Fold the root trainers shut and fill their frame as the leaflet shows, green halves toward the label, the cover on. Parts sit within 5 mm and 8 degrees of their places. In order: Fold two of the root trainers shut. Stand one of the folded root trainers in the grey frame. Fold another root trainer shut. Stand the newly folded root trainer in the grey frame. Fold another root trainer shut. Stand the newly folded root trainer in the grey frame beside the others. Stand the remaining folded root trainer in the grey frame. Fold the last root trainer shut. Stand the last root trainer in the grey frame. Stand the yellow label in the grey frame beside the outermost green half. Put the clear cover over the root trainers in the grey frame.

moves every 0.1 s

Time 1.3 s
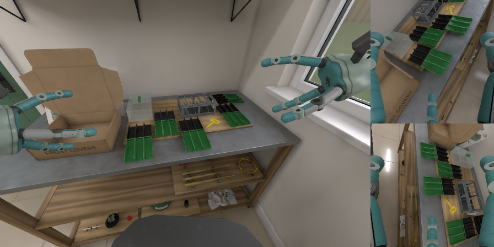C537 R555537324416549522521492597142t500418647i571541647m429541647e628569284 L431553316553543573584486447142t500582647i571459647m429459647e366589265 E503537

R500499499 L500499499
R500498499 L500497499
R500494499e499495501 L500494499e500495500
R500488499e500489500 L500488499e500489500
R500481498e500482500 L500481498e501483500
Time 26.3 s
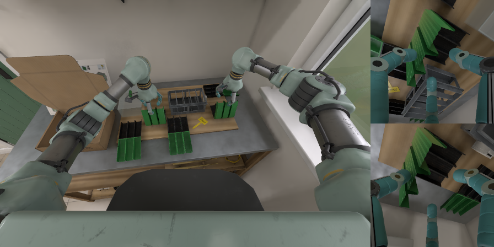C554 R556633390498599515488485598073t500455646i538522647m461522647e588567318 L456633373499599515408493538057t500538647i531482647m469481647e417594309 E500554

R491531566528500504500i501501500 L490531567528500504500t500508500
R494539549520500502500 L492538550520500503500
R497540528 L495539529
R499534509 L497533510m499500500
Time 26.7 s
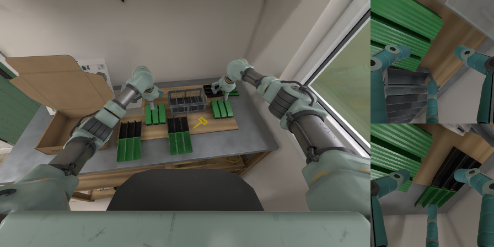C554 R554644409495592539488461591074t500455646i539522647m461523647e578576318 L453645391495592539408481534074t500545647i539478646m461477647e423600306 E500554

R500525499 L500525500
R500519496 L500519497
R500515496 L501515497
R500514496t500497501 L500513498i503498501
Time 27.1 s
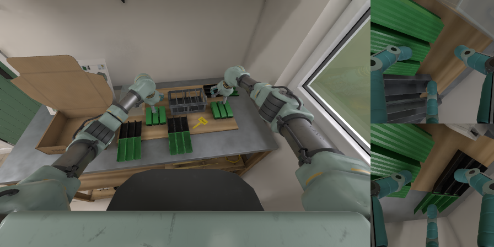C554 R554651411495591541488459590071t500459646i539522647m461523647e572580320 L453651393495591541408480534072t500545647i536480645m461477647e424603306 E500554

R500511497t500494501
Rt500492502 Li507495503
Rt500490502 Li510494503
Rt500488503 Li511493503
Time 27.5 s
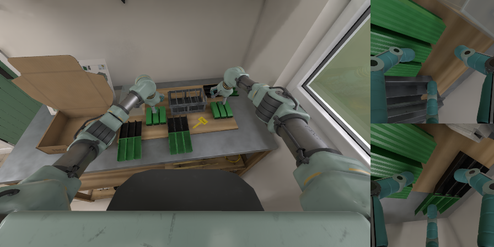C554 R554652411495591540488460591070t500461645i539522647m461523647e571580321 L453652393495591540408480534069t500545647i532481644m461477647e425603307 E500554

Rt500487503 Li513492504
R500506499t500486503 L499503500501500501500i515491504
R500502500t500485503 L499496501502500501500i516490504
R500489498t500484502 L500491499498500500500i517490503
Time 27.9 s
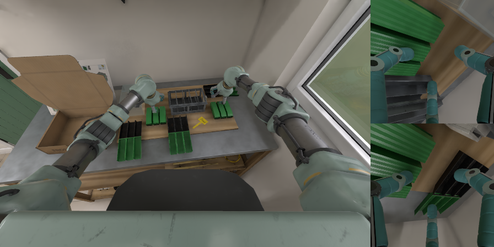C554 R554651411495592540488460591071t500459646i539522647m461523647e570580321 L453651394495591541408479534071t500545647i534480646m461477647e424602307 E500554

R500470492501501500500t500484502e531484499 L500487494491500499500i517490502
R502453483501504500500t500486501 L501486489483500498500i515491501
R504442471501507501500t500501500 L502487485480500498500
R506443458500510501500t500509499 L502488485479500497500i496503499
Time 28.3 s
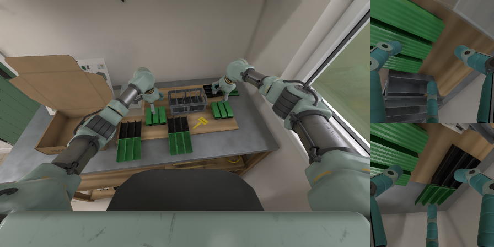C554 R554640406497591541491459591081t500444648i539522647m461523647e584573317 L453648390496596527408486537084t500546647i551470648m461477647e426598308 E500554

R507442451499512500500t500510499 L502492486481500498500i490506499
R507440446499514500500t500506499 L501495490485500498500i490506499
R507436444499516500500 L501497494491500499500i494504499
R508434442499517500500
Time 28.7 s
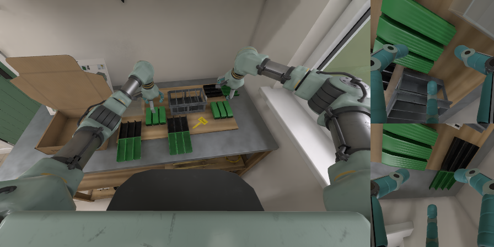C554 R557621391502591541505459591075t500454647i539522647m461523647e601562312 L454647387499600509408495538076t500546647i541476647m461477647e432592314 E500554

R508432442498517500500e528450484 Le506495504
R508431442498516500500
R508431441498516500500 L499498498501500500500
R508431440499517500500
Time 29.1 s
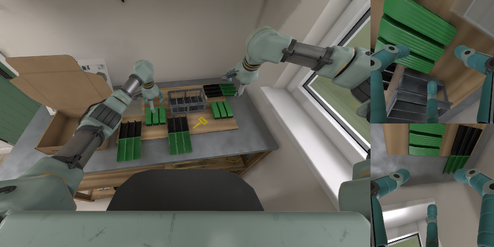C554 R560599372509592539522460589075t500454647i539522647m461523647e611545306 L454647387499600508408496538075t500546647i540477647m461477647e432591314 E500554

R508432442499517499500
R507435445499516499500
R505446455498513499500
R503462469498509500500
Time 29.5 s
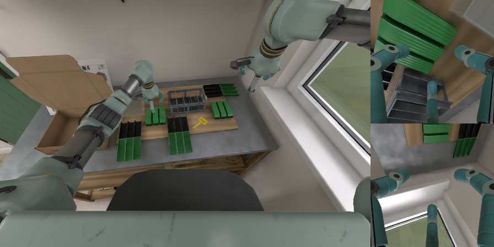C554 R563578354516592537537460584075t500454647i539522647m461523647e615527298 L453647387499600509408495538075t500546647i540477647m461477647e432591314 E500554

R502478482
R500490492499502500500
hold
hold
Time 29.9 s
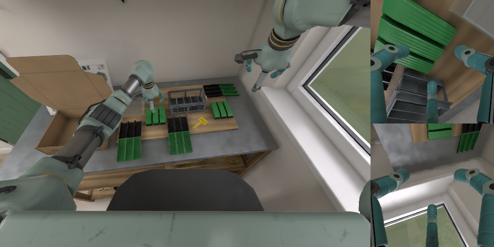C554 R564573350517592535541461582075t500454647i539522647m461523647e615522296 L453647387499600509408495538075t500546647i540477647m461477647e432591314 E500554

hold
hold
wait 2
R499498500 L499498497
hold
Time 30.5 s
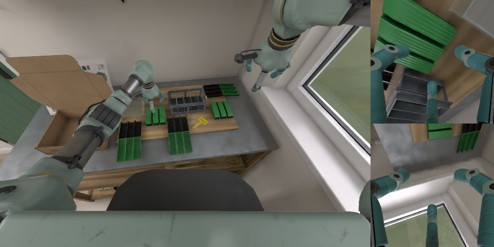C554 R564573350518592535541461582075t500454647i539522647m461523647e615522296 L454647387499600509408495538075t500546647i540477647m461477647e432591314 E500554

R498498500
hold
hold
L499499498
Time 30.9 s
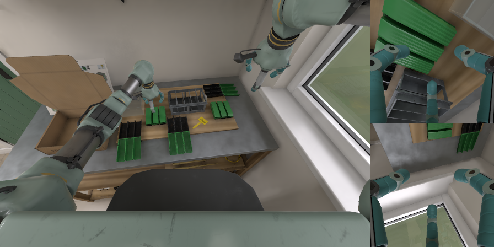C554 R563573350518592535541461582075t500454647i539522647m461523647e615522296 L453647387499600509408495538075t500546647i540477647m461477647e432592314 E500554

hold
L498499497
L497498496 B501499498
L496498495500499500500 B502499497
R500499499 L497498496
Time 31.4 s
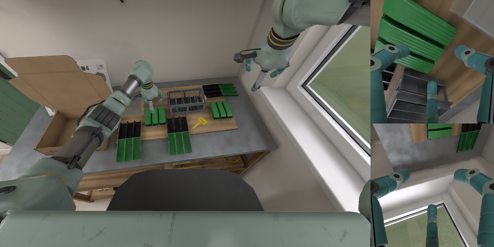C554 R563573350518592535541461582075t500454647i539522647m461523647e615522296 L453647386499600509408495538075t500546647i540477647m461477647e431592314 E500554

L498499497
L497498496
L496498495 B501500499
L496498495 B502499498
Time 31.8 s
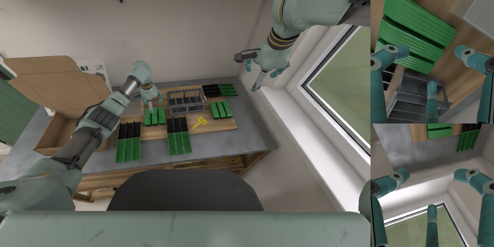C554 R564573350518592535541461582075t500454647i539522647m461523647e615522296 L452647385499600509407495538075t500546647i540477647m461477647e430593313 E500554

L496498495 B502499497
L495499496500499500500 B502499497
L495498495 B502499497
L493498494 B503499496
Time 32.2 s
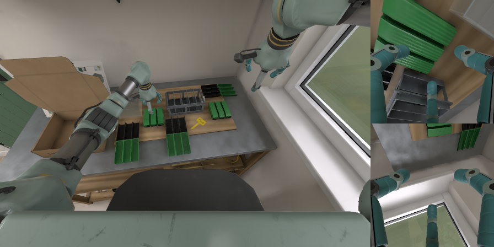C554 R564573350518592535541461582075t500454647i539522647m461523647e615522296 L450647384498600509407495537075t500546647i540477647m461477647e428593312 E500554

L492498492500499500500 B503499496
L492498492 B503499495
L491499491500498500500 B503498495
L491498491 B504498495
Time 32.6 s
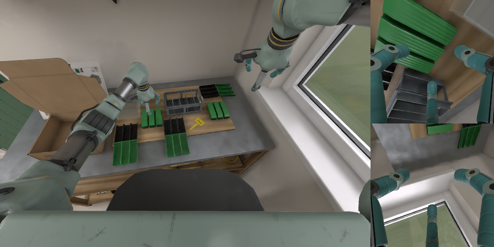C554 R564573350518592535541461582075t500454647i539522647m461523647e615522296 L448647382498600509407495536075t500546647i540477647m461477647e425595311 E500554

L490499491 B504498495
L490498491500499500500 B505498494
L488499490 B505498494
L488498490500498499500 B505498494
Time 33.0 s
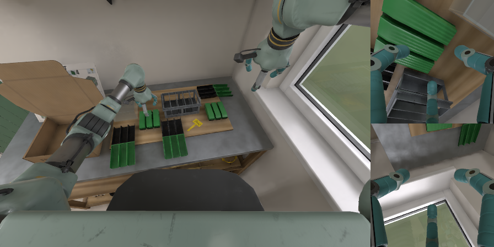C554 R564573350518592535541461582075t500454647i539522647m461523647e615522296 L444647380498600509406495534075t500546647i540477647m461477647e421596309 E500554

L488499489 B504498493
L489498489500498500500 B505498493
L490498488500498500500 B505497492
L490497488 B505497492
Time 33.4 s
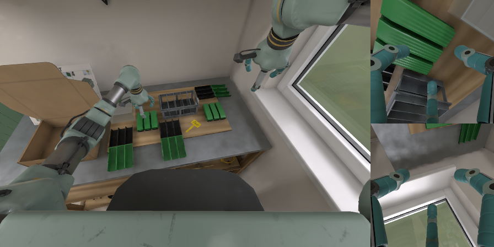C554 R564573350518592535541461583075t500454647i539522647m461523647e616522296 L441647376499600509405496532075t500546647i540477647m461477647e418598305 E500554

L491497488500498500500 B505497492
L492496488500498501500 B505498492
L492497487 B505497492
R507499497500500501500 L508496499500501501500 B498500502
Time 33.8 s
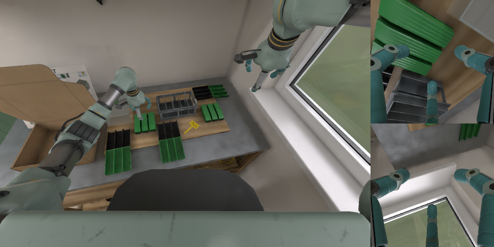C555 R565573350518592535540461583075t500454647i539522647m461523647e619522295 L439648372499600508405496530075t500546647i540477647m461477647e416599302 E500554

R508499496
hold
hold
L505498500500500500500
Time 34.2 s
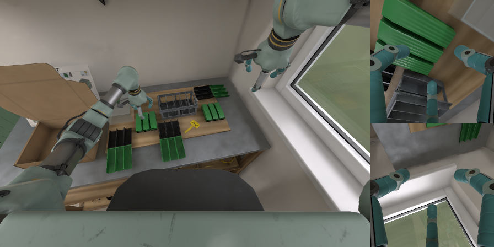C554 R564573350518592535540461583075t500454647i539522647m461523647e618522296 L441647375498600509405496532075t500546647i540477647m461477647e417599304 E500554

hold
hold
hold
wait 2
R504500499
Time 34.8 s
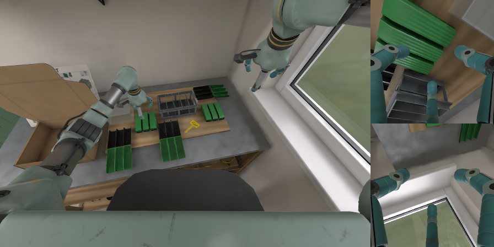C554 R564573350518592535540461583075t500454647i539522647m461523647e618522296 L440647375499600509405496532075t500546647i540477647m461477647e417599305 E500554

hold
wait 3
R504500499
hold
hold
